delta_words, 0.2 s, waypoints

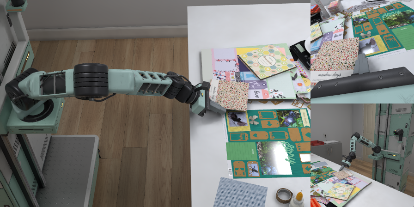R 177 1195 1119, 82 57 -5, -6 0 -100, 0. Camera 1220, -4 71 70, 100 6 0

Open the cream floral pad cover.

R right 1 away 5 tipleft 1
